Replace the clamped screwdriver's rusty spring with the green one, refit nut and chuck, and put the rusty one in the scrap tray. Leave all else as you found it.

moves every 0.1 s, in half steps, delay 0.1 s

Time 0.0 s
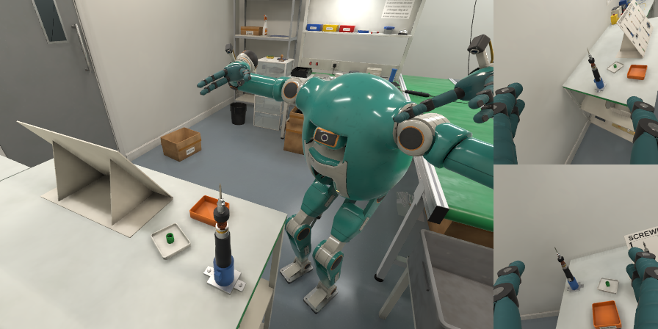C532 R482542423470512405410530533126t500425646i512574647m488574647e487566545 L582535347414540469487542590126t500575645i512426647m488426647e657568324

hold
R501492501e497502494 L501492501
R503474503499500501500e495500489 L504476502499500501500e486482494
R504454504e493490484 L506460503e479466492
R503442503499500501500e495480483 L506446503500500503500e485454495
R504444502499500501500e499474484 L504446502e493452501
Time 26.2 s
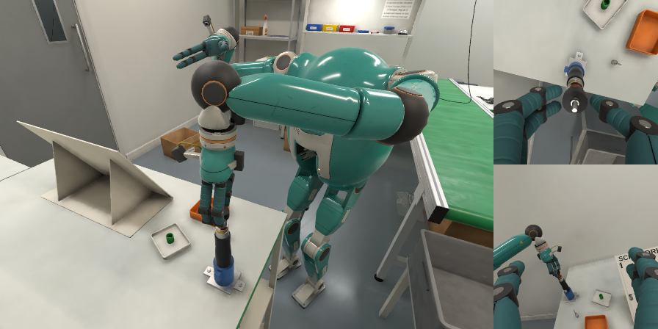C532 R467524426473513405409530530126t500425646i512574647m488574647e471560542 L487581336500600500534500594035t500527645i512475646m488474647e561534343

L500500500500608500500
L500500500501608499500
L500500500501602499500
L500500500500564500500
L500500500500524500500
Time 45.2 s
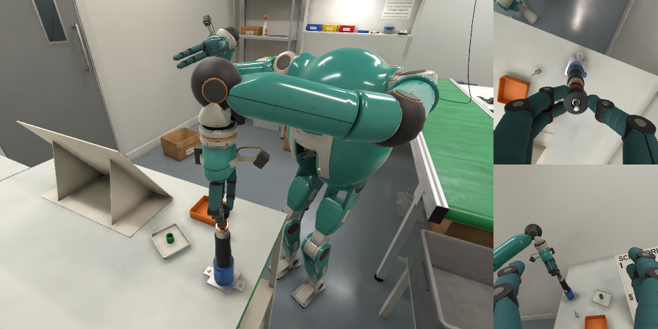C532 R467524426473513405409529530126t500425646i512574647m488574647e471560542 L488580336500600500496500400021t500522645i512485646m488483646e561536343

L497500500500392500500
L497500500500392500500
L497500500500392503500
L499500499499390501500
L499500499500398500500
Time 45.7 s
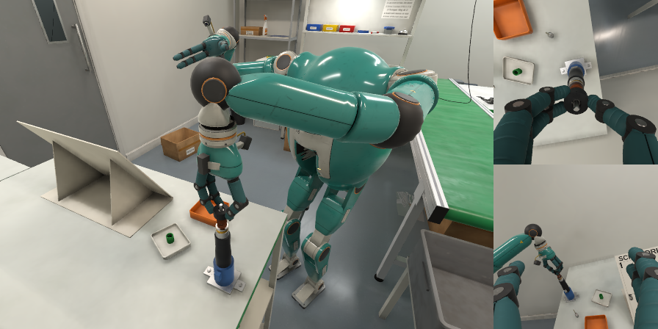C532 R467524426473513405409530530126t500425646i512574647m488574647e471560542 L487580336500600500582500443021t500522645i512485646m488483646e561536343

L499500499500436500500
L499500499500476500500
hold
hold
L501500499500504500500t500492498i500505498m500506498
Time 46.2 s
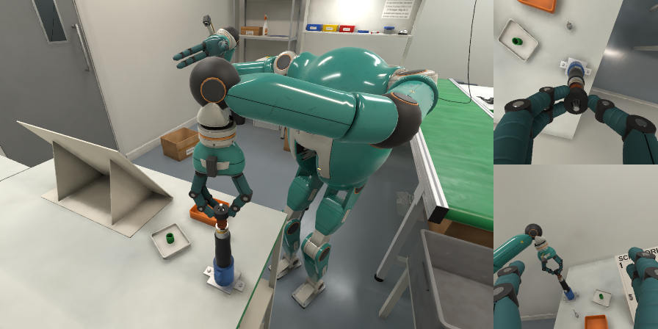C532 R467524426473513405409530530126t500425646i512574647m488574647e471560542 L487580336501600500598499478021t500522645i512485646m488483646e560537344

L501500499500510500500t500497499i500502499m500502499
L501500499500522500500t500501500i500499500m500499500
L500500500500538500500t500502500i500498500m500498500
L499500499500566500500t500504500i500497500m500497500
L500500500500592500500t500505500i500496500m500496500
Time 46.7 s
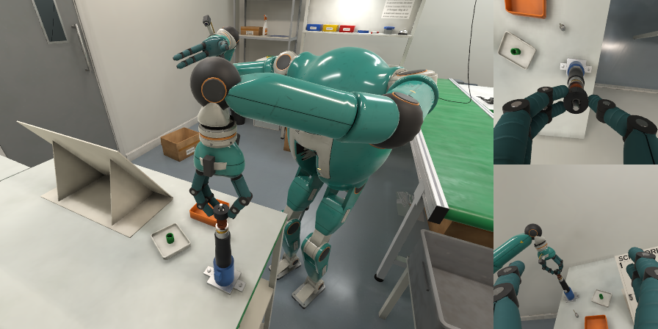C532 R467524426473513405409530530126t500425646i512574647m488574647e471560542 L487580336500600500590500457025t500523645i512483646m488481646e561537343

L500500500500606500500t500505500i500492500m500494500
L500500500500608500500t500502500
L500500500499608499500t500499500i500495500
L500500500499610499500
L500500500500610500500
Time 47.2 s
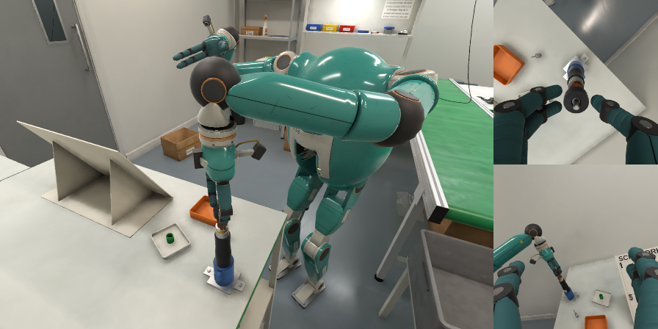C532 R467524426473513405409530530126t500425646i512574647m488574647e471560542 L487580336501600500515500401035t500527645i512475647m488475646e561536343

L500500500500608500500
L500500500500608500500
L500500500500608500500
L500500500500608500500
L500498500499608499500
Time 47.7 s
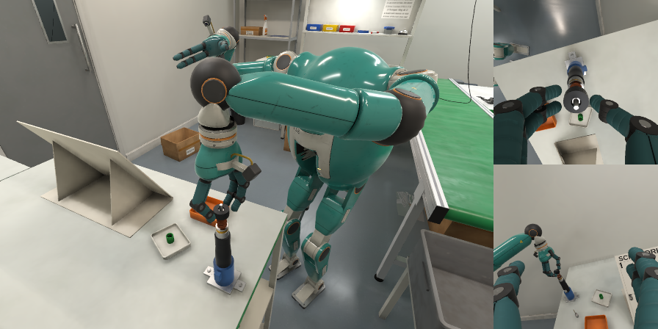C532 R467524426473513405409530530126t500425646i512574647m488574647e471560542 L487580336500600500424500435035t500526645i512474647m488474646e561535343

L500498500499608499500
L499500501500610500500
L500502500500610500500
L500500500500608500500
L500498500500608500500
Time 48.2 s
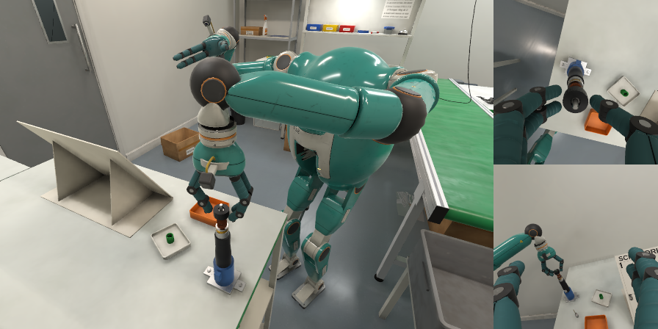C532 R467524426473513405409530530126t500425646i512574647m488574647e471560542 L487580336501600500405501530035t500526645i512474647m488474646e561534343

L500500500500608500500
L500500500500608500500
L500500500499608499500
L500500500499610499500
L500502500500610500500
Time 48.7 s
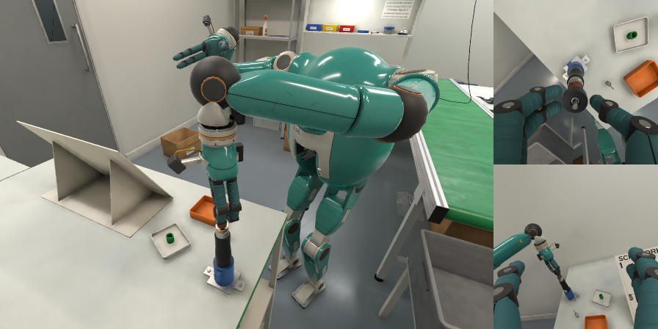C532 R467524426473513405409530530126t500425646i512574647m488574647e471560542 L487580336501600500474500597035t500526645i512474647m488474646e561534343

L500500500500608500500
L500500500500608500500
L500500500500608500500
L500500500500608500500
L500500500499608499500
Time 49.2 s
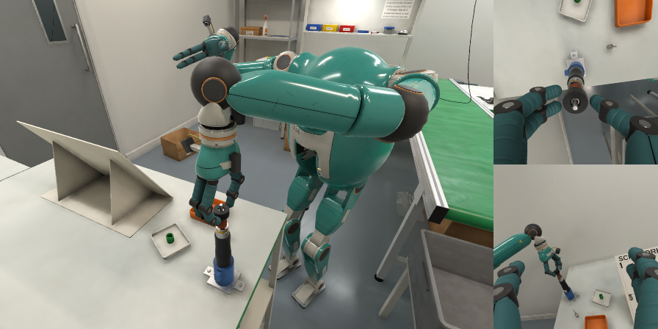C532 R467524426473513405409530530126t500425646i512574647m488574647e471560542 L487580336500600500568500573035t500526645i512474647m488474646e561533343

L500500500499602499500
L500500500500564500500
L500500500500524500500
hold
hold
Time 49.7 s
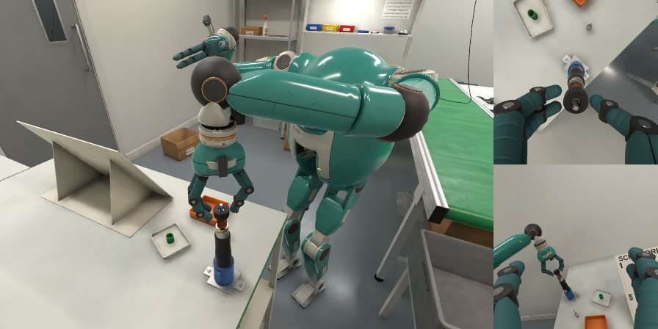C532 R467524426473513405409530530126t500425646i512574647m488574647e471560542 L487580336500600500597500523035t500526645i512474647m488474646e561533343

L500500500500496500500t500497500i500504500m500504500
Lt500496500i500505500m500505500
L500500500500496500500
L500500500500494500500t500496500i500505500m500505500
L500500500500492500500t500496500i500505500m500505500
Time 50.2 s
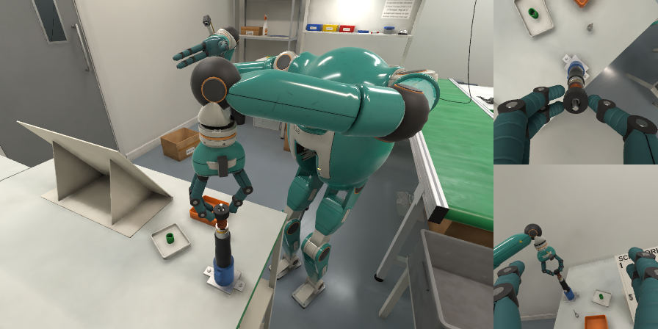C532 R467524426473513405409530530126t500425646i512574647m488574647e471560542 L487580336500600500597500526027t500523645i512479647m488479646e561533343

L500500500500490500500t500501500i500505500
L500500500500482500500i500505500m500499500
L500500500500468500500t500499500i500501500m500501500
L500500500500436500500t500494499i500503499m500505499
L501500499501408501500t500490498i500505498m500508498e497508500
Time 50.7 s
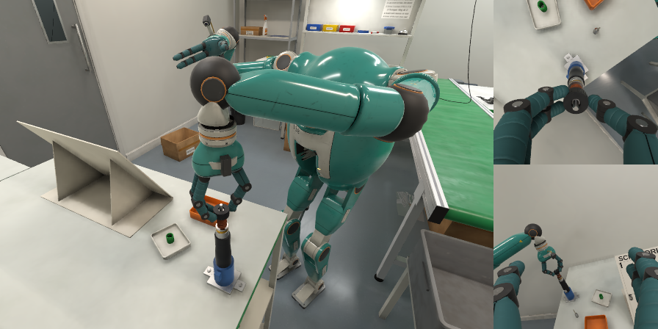C532 R467524426473513405409530530126t500425646i512574647m488574647e471560542 L487580336500600500589500546024t500523645i512483647m488480647e561533343

L501500499501394501500t500492498m500507498
L501500499500392500500t500492498i500506498
L501500499500392500500t500492497m500507497
L501500499500392500500t500491497i500507497m500508497
L503500500500392500500t500490496i500508497m500509497
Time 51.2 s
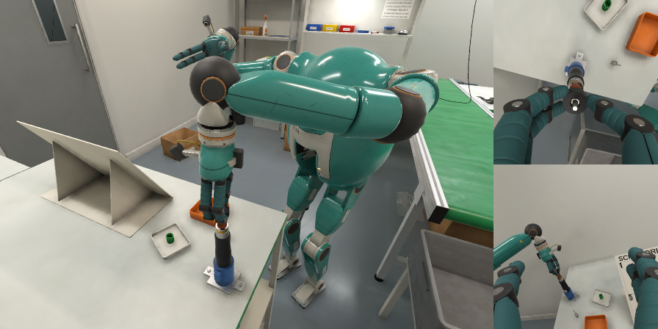C532 R466524426473513405409530530126t500425646i512574647m488574647e471559542 L487580336500600500502500600021t500521645i512484646m488481646e561534343

L501500501500392500500t500489496i500509497
L501498501501390501500
L501498501501390501500
L501500501500392500500
L503500503500392500500
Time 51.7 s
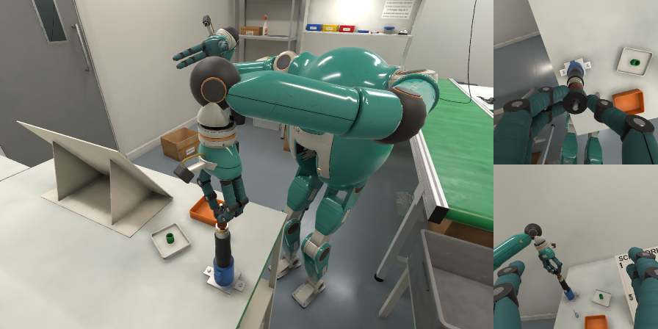C532 R467524426473513405409530530126t500425646i512574647m488574647e471560542 L487580335500600500422500563021t500520645i512484646m488482646e561534343

L503498503500392500500
L501498504501392501500
L501500504501392501500
L500500503501392501500
L498500504501392499500
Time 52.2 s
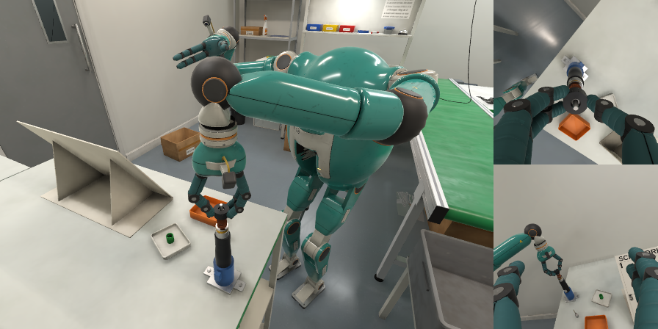C532 R467524426473513405409529530126t500425646i512574647m488574647e471559542 L488580335500600500405500468020t500521645i512484646m488482646e561535343

L498500504500392500500
L498500504500392500500
L498500504501392501500
L499500501501392501500
L499498501500392500500e499508499
